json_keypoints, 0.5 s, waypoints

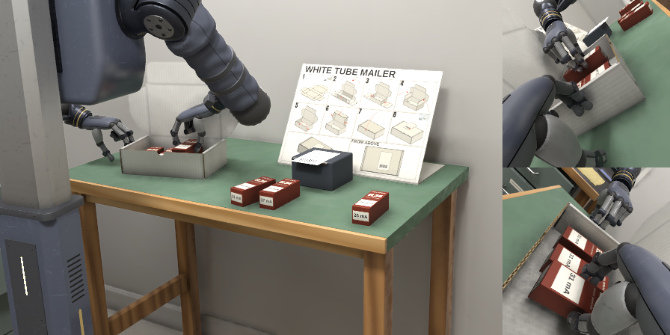R 517 43 866, -3 18 -98, -12 98 18, 37, tips 15 19 125, 23 71 126, 6 71 125, -10 43 56, -22 42 51. L 481 253 842, 9 -45 -89, -17 87 -46, 52, tips 15 -13 125, 24 -80 125, 6 -80 125, -9 -40 66, -21 -39 60. Base. Camera -1080 -984 1355, 85 44 -28, 45 -89 -4
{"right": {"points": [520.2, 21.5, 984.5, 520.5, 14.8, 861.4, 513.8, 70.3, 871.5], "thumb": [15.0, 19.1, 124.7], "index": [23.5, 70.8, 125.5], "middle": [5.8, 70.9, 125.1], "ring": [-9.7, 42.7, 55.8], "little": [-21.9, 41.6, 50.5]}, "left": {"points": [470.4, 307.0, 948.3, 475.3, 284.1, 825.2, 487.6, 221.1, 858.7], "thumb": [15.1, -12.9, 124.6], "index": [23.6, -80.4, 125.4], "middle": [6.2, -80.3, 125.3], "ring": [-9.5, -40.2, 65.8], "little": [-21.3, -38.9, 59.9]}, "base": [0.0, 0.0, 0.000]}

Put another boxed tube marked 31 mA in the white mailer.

{"right": {"points": [519.6, 21.2, 956.5, 519.6, 22.0, 834.7, 514.8, 63.1, 842.2], "thumb": [15.9, 31.9, 122.6], "index": [22.8, 64.4, 124.4], "middle": [6.1, 65.3, 123.8], "ring": [-10.2, 42.3, 56.0], "little": [-21.4, 41.1, 50.8]}, "left": {"points": [470.1, 307.2, 948.3, 474.9, 284.5, 825.1, 487.2, 221.0, 858.8], "thumb": [15.0, -13.2, 124.6], "index": [23.5, -80.6, 125.4], "middle": [6.1, -79.9, 125.2], "ring": [-9.5, -39.8, 65.5], "little": [-21.1, -38.8, 59.9]}, "base": [-0.1, 0.0, 0.001]}
